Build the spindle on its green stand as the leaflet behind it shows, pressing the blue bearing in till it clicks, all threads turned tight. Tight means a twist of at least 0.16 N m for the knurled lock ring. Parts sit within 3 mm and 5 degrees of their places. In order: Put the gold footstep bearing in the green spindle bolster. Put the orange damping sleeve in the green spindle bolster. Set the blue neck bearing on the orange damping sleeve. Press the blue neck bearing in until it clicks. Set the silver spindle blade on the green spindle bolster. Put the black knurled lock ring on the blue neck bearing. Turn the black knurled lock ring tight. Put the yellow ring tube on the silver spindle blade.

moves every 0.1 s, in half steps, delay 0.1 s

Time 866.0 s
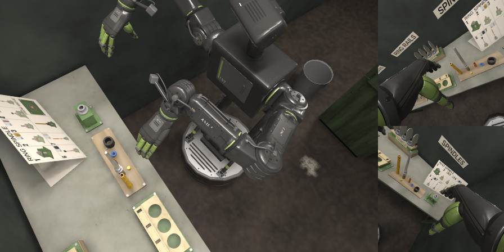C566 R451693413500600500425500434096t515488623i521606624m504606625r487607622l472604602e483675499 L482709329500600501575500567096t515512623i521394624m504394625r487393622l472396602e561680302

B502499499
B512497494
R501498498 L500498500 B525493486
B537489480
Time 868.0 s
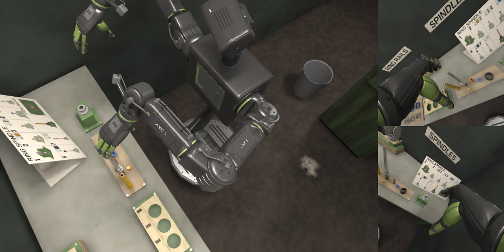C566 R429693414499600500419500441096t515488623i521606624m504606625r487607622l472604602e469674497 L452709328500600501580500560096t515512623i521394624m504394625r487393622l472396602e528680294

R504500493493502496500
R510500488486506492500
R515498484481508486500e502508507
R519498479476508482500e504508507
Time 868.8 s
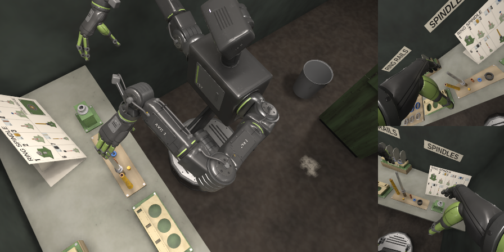C566 R435692405522592468414503450096t515488623i521606624m504606625r487607622l472604602e469678499 L452709328500600501580500560096t515512623i521394624m504394625r487393622l472396602e528680294

R529474461452520452500e498528512
R527464460448520445500e500530515
R524454461444522435500e497532511
R519446466445522427500e495534511
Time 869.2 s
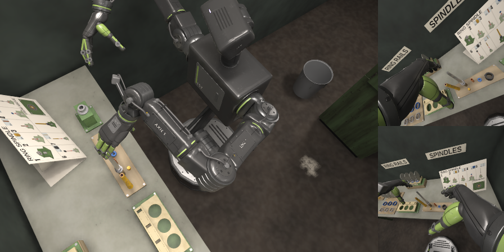C566 R441685395545560433411521459096t515488623i521606624m504606625r487607622l472604602e469683501 L452709328500600501580500560096t515512623i521394624m504394625r487393622l472396602e528680294

R511438472443522418500e495536511
R502432480443522412500e493538508
R489428488444518403500e490540505
R476430497444514395500e489540503
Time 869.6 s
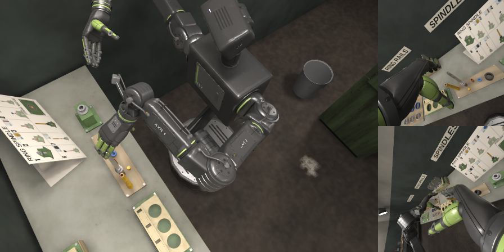C566 R442671389550502414425551458096t515488623i521606624m504606625r487607622l472604602e468690503 L452709328500600501580500560096t515512623i521394624m504394625r487393622l472396602e528680294

R461436505444512387500e487540500
R449446510444508381500
R437458514444502374500
R430472516444494368500
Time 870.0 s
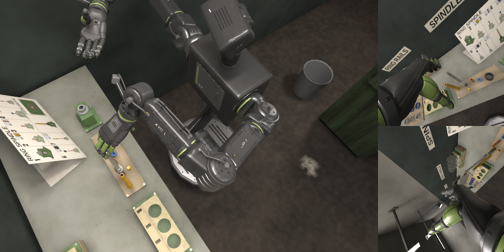C566 R431654391513435425476571434096t515488623i521606624m504606625r487607622l472604602e465699504 L452709328500600501580500560096t515512623i521394624m504394625r487393622l472396602e528680294

R428486516441486363500
R433502507442482366500
R445516494447476371500
R461530478454472375500
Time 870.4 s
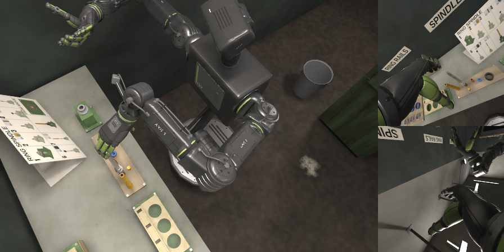C566 R410653396435436458543515411096t515488623i521606624m504606625r487607622l472604602e460708501 L452709328500600501580500560096t515512623i521394624m504394625r487393622l472396602e528680294

R478542462460468377500e464524468
R493554448468468378500e464514466
R504560445476474380500e464508460
R513562452486484387500e467502463
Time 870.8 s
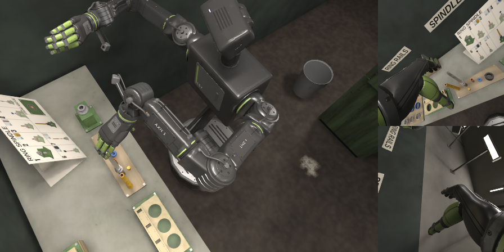C566 R404664388412490453546452425096t515488623i521606624m504606625r487607622l472604602e452714493 L452709328500600501580500560096t515512623i521394624m504394625r487393622l472396602e528680294

R514562467497494401500e475494472
R515554484506504418500e478490470
R516548496511510430500e482488478
R520546504515512438500e484486478
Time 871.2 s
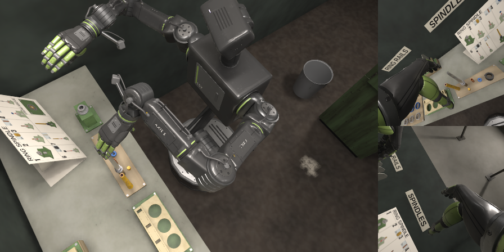C566 R407682380434554448496429430096t515488623i521606624m504606625r487607622l472604602e446713486 L452709328500600501580500560096t515512623i521394624m504394625r487393622l472396602e528680294

R526542510517514444500e485486481
R531540514518514449500e487484479 Le500500500
R535536517520514454500e489482480
R538530520521514458500e489482480
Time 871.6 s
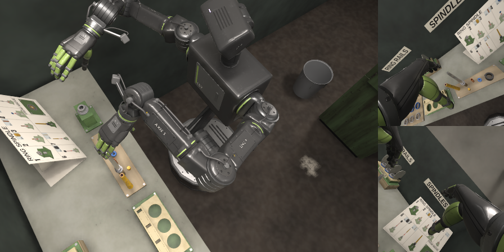C566 R413692383456580460465443425096t515488623i521606624m504606625r487607622l472604602e443710482 L452709328500600501580500560096t515512623i521394624m504394625r487393622l472396602e528680294

R539526522522514463500e491478481
R539524524522514467500
R536516526521514473500
R534512525520512477500
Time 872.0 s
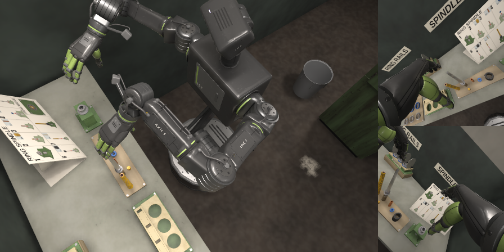C566 R423699389481596479442472423096t515488623i521606624m504606625r487607622l472604602e441706478 L452709328500600501580500560096t515512623i521394624m504394625r487393622l472396602e528680294

R530512526519510479500
R527508523515510484500
R525504522514508488500e499486496
R521502519514506489500e499486496
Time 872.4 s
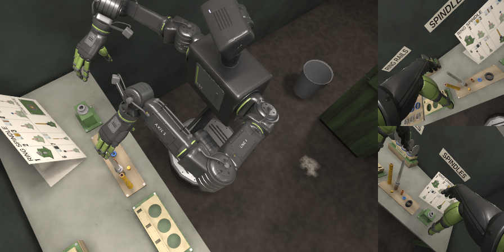C566 R429702395494600492433490426096t515488623i521606624m504606625r487607622l472604602e440703476 L452709328500600501580500560096t515512623i521394624m504394625r487393622l472396602e528680294

R516500515511506491500e499488496
R512500510508504494500
R509498505
R506498502502502501500
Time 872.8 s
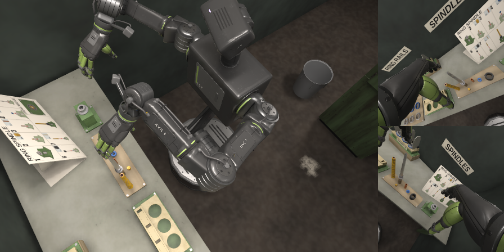C566 R432703398500600500431500428096t515488623i521606624m504606625r487607622l472604602e440701475 L452709328500600501580500560096t515512623i521394624m504394625r487393622l472396602e528680294

hold
R504498499500500500500
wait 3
R504496499
hold
R504496499
R504496499
hold
hold
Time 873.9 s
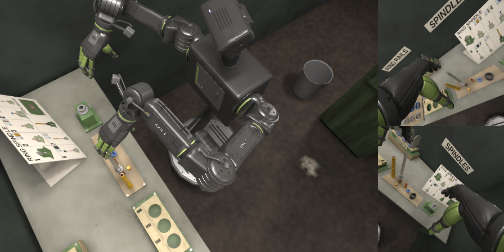C566 R433703398500600500430500429096t515488623i521606624m504606625r487607622l472604602e440700475 L452709328500600501580500560096t515512623i521394624m504394625r487393622l472396602e528680294

hold
Ri499500500m500490500r500497501
Ri497500500m500466493r500476499l501488505
Ri495500500m501446471r501442481l505457504
Ri495500500m502453457r502441455l507438480
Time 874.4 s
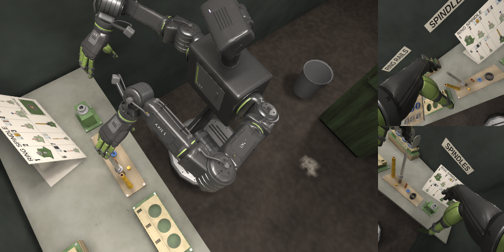C566 R433703398500600500430500429090t515488623i519606624m504580621r487588622l473595606e440700475 L452709328500600501580500560096t515512623i521394624m504394625r487393622l472396602e528680294

Rm501475463r503465451l505452456
Rl502481460
Rm501498493l501499477
Rm501500495l501500495
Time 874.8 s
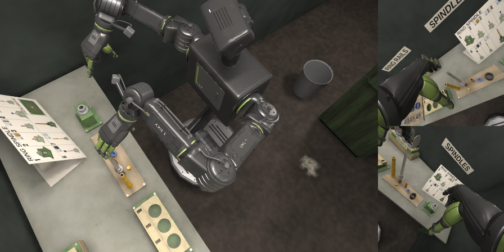C566 R433703398500600500430500429072t515488623i515605624m506544579r490540572l478538568e440700475 L452709328500600501580500560096t515512623i521394624m504394625r487393622l472396602e528680294

Rr500501496l500501496
Rm500500498r500500498l500500498
Rr500500498
Rr500500499l500500499
hold
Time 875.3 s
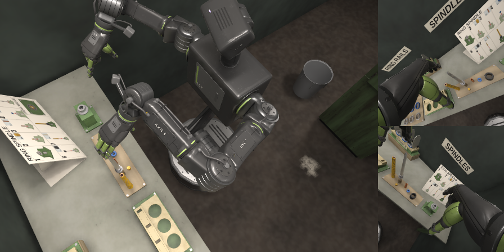C566 R433703398500600500430500429072t515488623i515605624m506544575r490540568l479539560e440700475 L452709328500600501580500560096t515512623i521394624m504394625r487393622l472396602e528680294

hold
Rr500500499
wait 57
R514520481502492507500t500504502i500492502 L523508478505502504500
R526544464504484514500t500512502i500483502 L544518457509504505500
R535560448506478521500t500513501i500484501 L555522442512506508500
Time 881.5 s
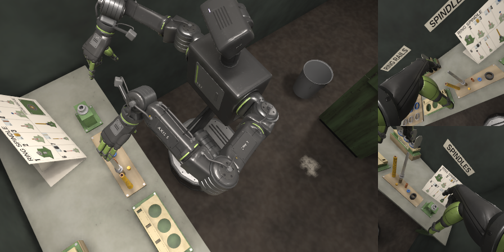C566 R434706396497600501433498426067t515490623i515600625m506543575r490540566l478539559e440701474 L455710325499600503581500559096t515512623i521394624m504394625r487393622l472396602e530681292

R536568442506476523500t500511501i500489500 L561522437514508508500
R538572443506474523500i500489500 L561524437514508508500
R538572445506474523500i500488500 L560524441514506508500
R536574444506474523500t500502498i500489500 L560524441515506507500e596542464
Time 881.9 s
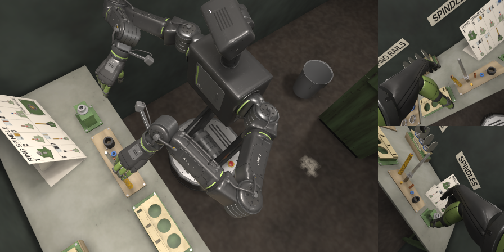C566 R440721383479598504449493415044t515504626i515582626m506543575r490540566l478539559e436705468 L467716312492599513584499554096t515512623i521394624m504394625r487393622l472396602e548691279

R536574444506474523500t500507499i500489500 L560524439515506507500e602540472
R538574445505474525500t500509500i500494500 L560526439514506508500
R538574443505474525500t500511500i500496500 L560526439512506508500
R536572444506476523500t500511500 L560524439512506508500
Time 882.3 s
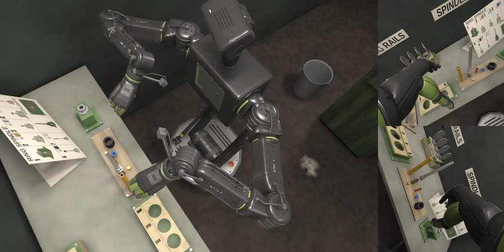C566 R447738371461592503468490406031t515511625i515570626m506543574r490540566l478539559e432712456 L480722299487596524586499550096t515512623i521394624m504394625r487393622l472396602e570701272

R535572446506476523500t500511500e496536432 L558524440514506508500
R535574446505474525500t500503499i501494499 L558526440514508508500
R533574445505474525500t501515497i502482495m500500497r500501498l501500498 L557524442512506508500
R533574447506474523500t500505499i500496499m500500499r500501500l501500500 L549520450511504505500
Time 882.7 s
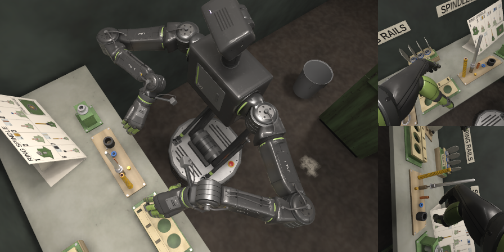C566 R453755358445584500488492401018t516522624i516566625m506543574r490540566l478539559e431720440 L492727285483592534589500546096t515512623i521394624m504394625r487393622l472396602e591708273

R533574447506474523500t500514497i501491497m500500498r500500498l500500499 L536516463509504505500
R533576447506474523500t499496501i499511502m500500502r500500501l500500501e515538442 L520508481505502504500
R529574446506476523500i499510502e517532443 L507500496
R516570446503482518500e519530451
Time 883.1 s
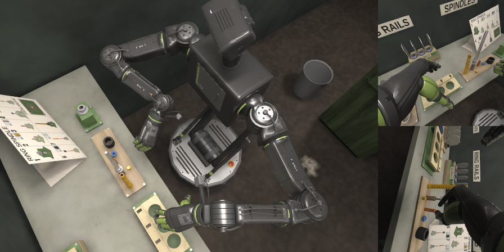C566 R459771345432573492509497400008t515530623i516562624m506543574r490540565l479539559e434730426 L499731278480590540590500544096t515512623i521394624m504394625r487393622l472396602e602710276

R503570449502486513500t500497501
R488562450
R478552456
R474540469
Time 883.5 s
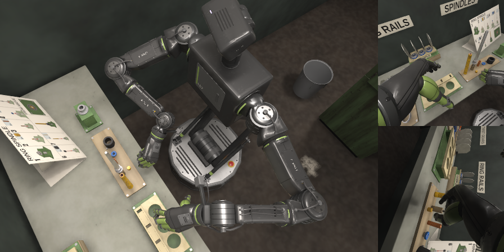C566 R458786333427567488517501401016t515525624i515568625m506543575r490541566l479539559e438737417 L499730278481590539590500544096t515512623i521394624m504394625r487393622l472396602e602710276

R477528487
R487514496
R495502503
hold
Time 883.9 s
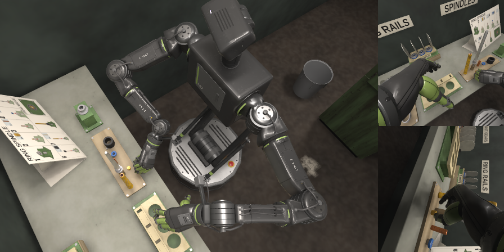C566 R454792329427568488517501401016t515525624i515568625m506543575r490541566l479539559e440739417 L499730279481590539590500544096t515512623i521394624m504394625r487393622l472396602e602710276

hold
hold
R499498502
hold
L500496506
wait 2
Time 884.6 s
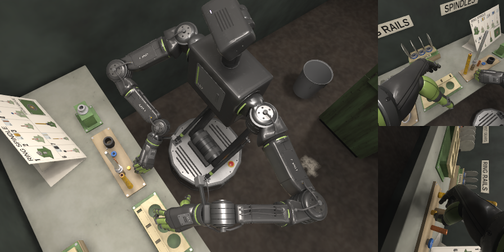C566 R454792329428568488517500401016t515525624i515568625m506543575r490541566l479539559e440739417 L499730279481590539590500544096t515512623i521394624m504394625r487393622l472396602e602710276

hold
hold
hold
hold
hold
hold
R499498504
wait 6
R495490509500490500500
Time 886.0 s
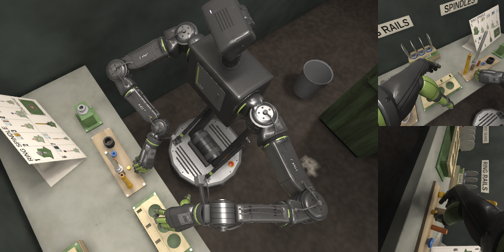C566 R454792330428568488517500401016t515525624i515568625m506543575r490541566l479539559e440739417 L499730279481590539590500544096t515512623i521394624m504394625r487393622l472396602e602710276

R490486514501484502500
R485494508501488502500
R485504502500494500500
hold
